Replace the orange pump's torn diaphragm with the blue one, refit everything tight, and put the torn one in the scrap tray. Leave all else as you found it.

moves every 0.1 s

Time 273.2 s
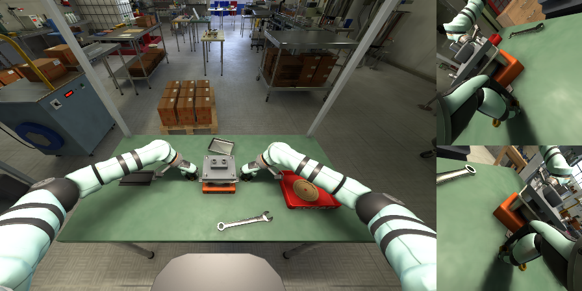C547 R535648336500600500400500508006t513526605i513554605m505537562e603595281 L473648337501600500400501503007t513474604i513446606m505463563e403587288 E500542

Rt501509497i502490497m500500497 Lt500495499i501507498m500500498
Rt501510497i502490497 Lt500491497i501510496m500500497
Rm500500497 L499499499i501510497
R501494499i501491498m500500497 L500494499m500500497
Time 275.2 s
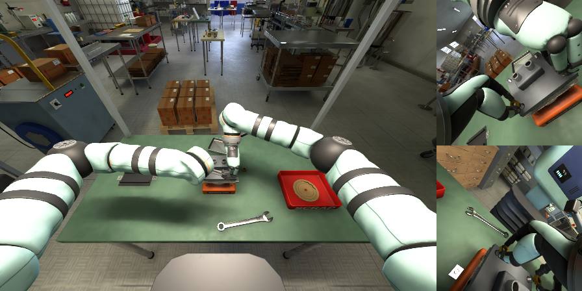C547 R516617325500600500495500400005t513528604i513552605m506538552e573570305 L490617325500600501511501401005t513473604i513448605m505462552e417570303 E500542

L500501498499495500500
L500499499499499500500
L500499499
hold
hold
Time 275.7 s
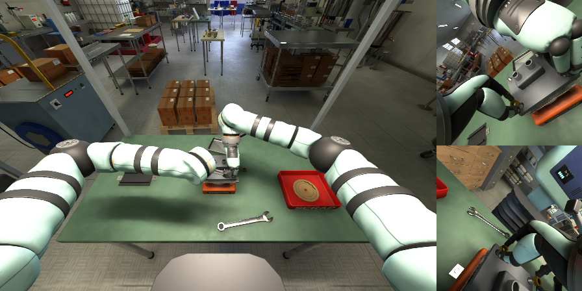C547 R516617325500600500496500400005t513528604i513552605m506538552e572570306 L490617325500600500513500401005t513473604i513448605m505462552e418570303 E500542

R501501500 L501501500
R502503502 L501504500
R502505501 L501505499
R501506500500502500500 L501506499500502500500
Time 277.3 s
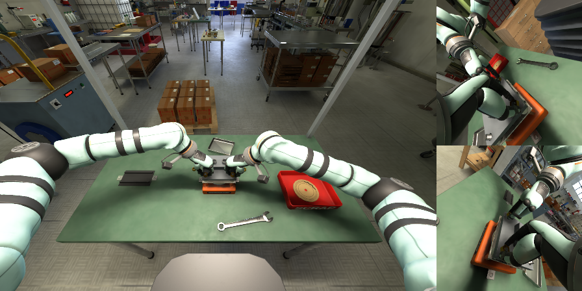C547 R517620324501600500411501545005t512528604i513553605m506538552e604586286 L491620325499600500403499522005t513473605i513448605m505462552e405566297 E500542

R500499498500551501500e493513497 L500498498500553499500
R500499498501551500500t503508498 L499498498500553500500
R499498498501551500500 L499498498500553500500
R498498497501550500500 L499498498500553500500
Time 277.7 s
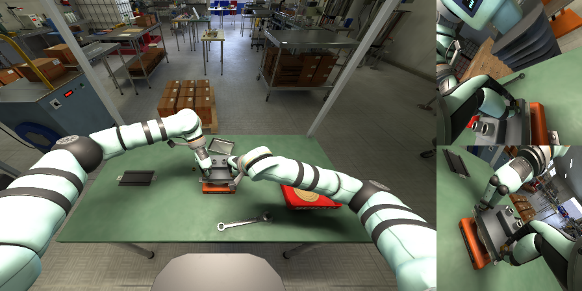C547 R516620324500600499468501595005t513529604i513554605m506538552e597591287 L490620325501600500450501586005t513473605i513448605m505462552e420567304 E500542

R498499497502547500500e461518507 L499498498500549500500
R498499497502540500500 L499498498501542501500
R499498497501524500500 L499498498501525501500
hold
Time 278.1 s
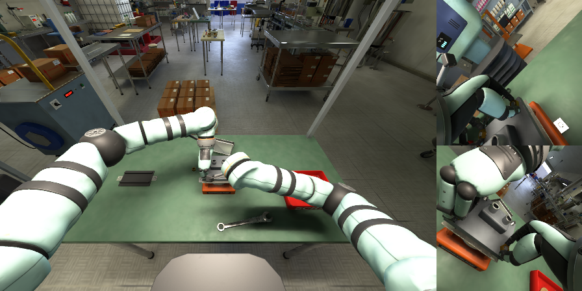C547 R516620324500600500515500599004t514529604i513554605m506538552e584598289 L490620325501600499498501600005t513473605i513448605m505462552e434565308 E500542

Lt501490497i501507498
hold
Rt501504499i501492498 Lt501492498i501506499
R500499499t500501500i500497500 Lt500497499i500502499
R501499500500498500500t500499500i500501500 L499498499500498500500t500501500i500499500
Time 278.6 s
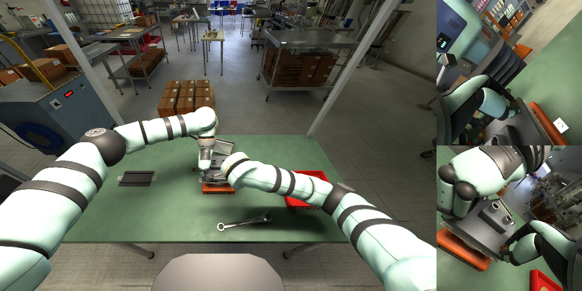C547 R516621324500600500514500599006t513528604i513554606m506538552e583598289 L490620325500600499497501600007t513474605i513448605m505462552e434565308 E500542

R501498500500489500500t500499500i500502500 L500498499500488500500t500501500
R500497500500477500500t500499500i500502500 L500498499501475501500t500502500i500498500
R500497500499465500500t500498500i500503500 L500498500500462501500t500502500i500497500
R500497500499455500500i500501500 L500498500500452500500t500503500i500497500
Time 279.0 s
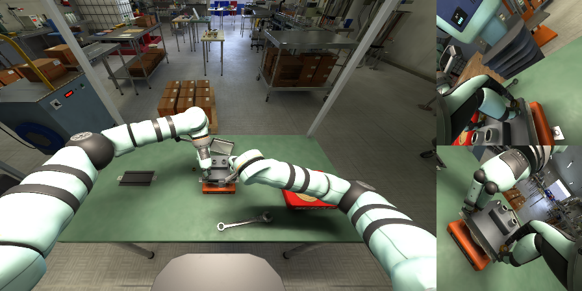C547 R516620325501600499473501596009t514525604i513557606m506538552e592594288 L491620326499600500453500589010t513476605i513445605m505462552e427567307 E500542

R500497500500450500500 L499498499500448499500e456504485
R500498499500449500500t500500499 L499498498500447499500
R499499499499449501500e516486498 L500498498500446500500m500501504
R499499499499449501500t499499500m500499502 L500499498500447500500m500502506
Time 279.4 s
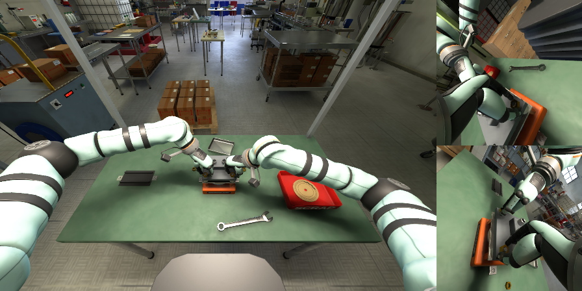C547 R516620325501600500413501549010t514525604i513557606m506538552e603586286 L491620326499600500404499527012t513478605i513443605m505463554e408566300 E500542

R500498498499449501500t499498501m500499505e497491508 L500499499501449499500m500501507
R500498498499449501500 L500498500501451499500m500500505
R500498499499449501500m500500505 L500498500500455499500m500500504e492496495
R500498499500449501500t500499500m500500504 L500499500500457500500m500500502
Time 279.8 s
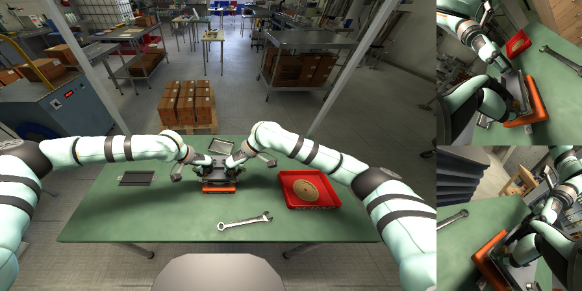C547 R516620325500600500403500474011t513523605i513557606m506537558e599582291 L490620326499600500410499456012t513478605i513443605m505464561e400562296 E500542

R500499499500449500500m500500504 L499499500500455500500m500500502
R500500499500449500500 L499499499501453500500
R500499499500449500500 L500500499501450500500
R500499499500450499500m500500501 L500500499501448500500
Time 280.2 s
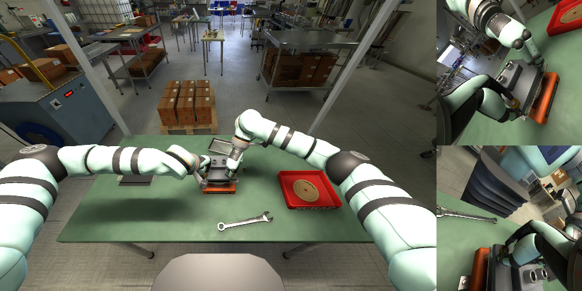C547 R516620325499600500450499413012t513522605i513557606m506536561e584578300 L491620326501600499463500407012t513478605i513443605m505464562e406568298 E500542

R500499499500453499500 L500500498501451501500
R501499499500460499500m500500501 L500500498501458501500
R501499498501477499500 L501499499500475501500
R500499498501492499500 L501498499500491501500
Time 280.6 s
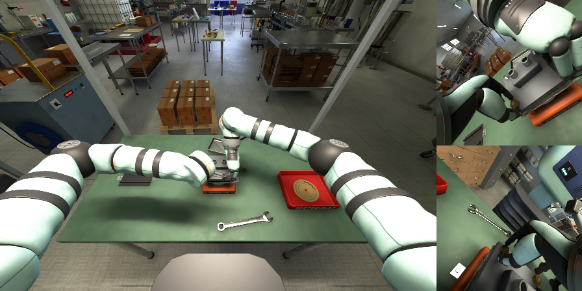C547 R516621325500600500495500400012t513522605i513557606m506536562e572572305 L490620325501600500513500401012t513478605i513443605m505464562e418570303 E500542

L500499498
R500499499500501500500
hold
hold
Rt500503500i500496500 Lt500496500i500503500
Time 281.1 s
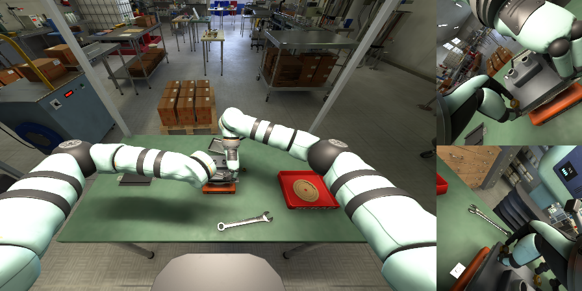C547 R516621325500600500495500400012t513522605i513557606m506536562e572572305 L490621325500600500513500401012t513478605i513443605m505464562e419570303 E500542

Rt500505500i500494500 Lt500494500i500505500
Lt500494500i500505500
Rt500501500 Lt500498499i500502499
Rt500506498i501493498m500500499 Lt501493498i501506498m500500499
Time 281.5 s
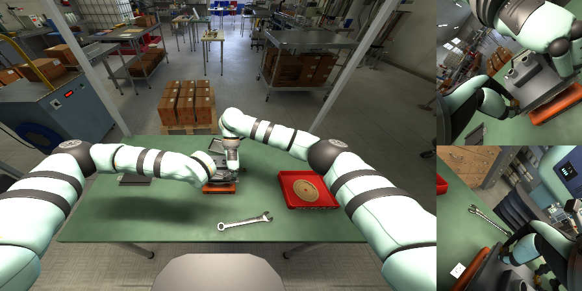C547 R516621325500600500495500400007t513525605i513552606m506536562e572572305 L490621325500600500513500401006t513474605i513447606m505464562e419570303 E500542

R501499499500501500500t501512496i502488496m500500497 L500499499500502500500t501488496i502512496m500500497
R501499499500511500500t501516495i502485494 L500498499500513500500t501484495i502514495
R500498499500524500500m500500497 L500498500500526500500t501485495m500500497
R500498499501536500500t502515495i503485494m500500497 L500498500500538500500t501485495i502514495m500500497e470497487
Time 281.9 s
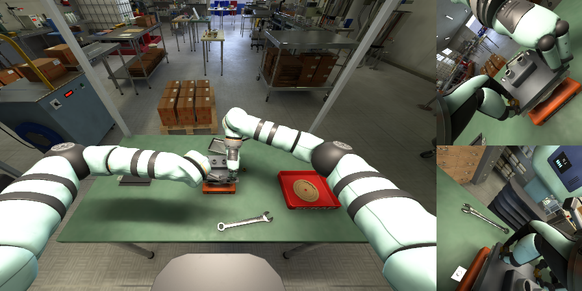C547 R516621325500600500477500403005t512526604i513551605m506537559e575574304 L490621325500600500493500400004t513473604i513449605m505464559e414571301 E500542

R500498499501545500500e533518485 L500498500500548500500
R500498499500550500500m500500497 L501498500500551500500m500500497
R500498498500551501500 L501498500500551499500
R500498498501551501500 L501498499500548499500
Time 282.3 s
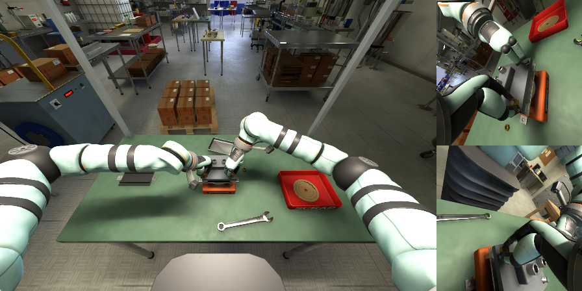C547 R516621325501600500418501443005t511526604i514550605m506537556e591581296 L491621326499600500427499432004t513473604i513449605m505464556e402566296 E500542

R500498498500552501500t504516495i501486495m500500498 L501497499500544499500m500500498
R500498498500552501500 L501497498500542499500
R500498499501551500500e520506484 L501498497500543499500
R500498499501550500500t505516495m500501499 L500498498500547500500m500499499
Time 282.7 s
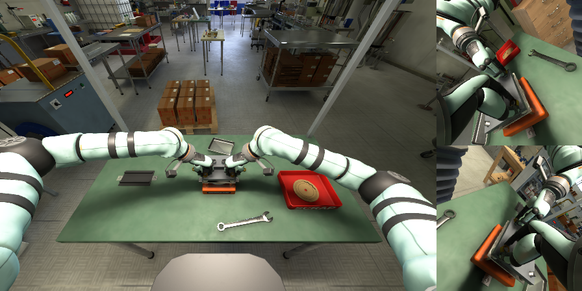C547 R516621325501600500402501519005t512527604i513551605m506537554e603583288 L491621325499600500400499492004t512473604i513448605m506464554e402561297 E500542

R501498499501550501500 L500498498500551500500
R501498500501550501500e494512496 L500498498499554499500
R500498499501550500500 L499498498499555499500
R500498498501551500500 L499498498500554500500
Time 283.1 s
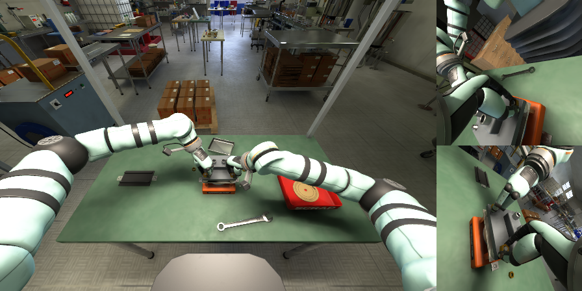C547 R516621325500600499442500582005t514527604i513551605m506538553e601588286 L490621325500600499426501567004t512472604i513448605m506463553e416566303 E500542

R500498498501550500500 L499498498501553500500
R499498498501547499500t501514495m500500499 L499498498501550500500
R499498498501540499500 L499498498500542501500
R499498498501523499500 L498498498500525501500
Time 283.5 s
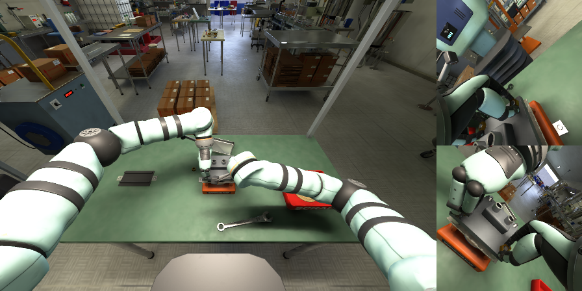C547 R516621325499600500509500600005t514527604i513551605m506538553e587595290 L491621325501600499490501600004t512472604i513448605m506463553e433564308 E500542

hold
R499498498500501499500 L499498498501501501500
hold
hold
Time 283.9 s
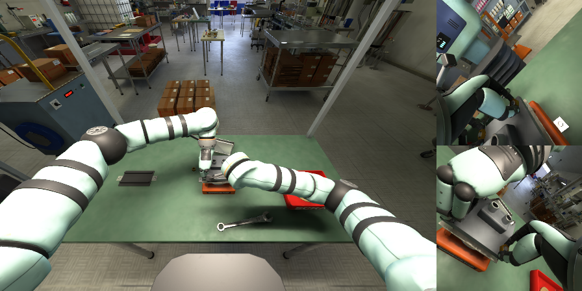C547 R516621325500600500515500599005t514527604i513551605m506538552e584596290 L491621325500600499498501600004t512472604i513448605m506463553e435564308 E500542

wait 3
R499498497
hold
hold
Rt500511497i502488496 Lt502489497i502511497
R499498497499498500500t500504499i501496499 L498498498500497500500t501496499i501504499
R499497498499489500500t500499500i500501500 L498497499500487500500t500501500i500499500
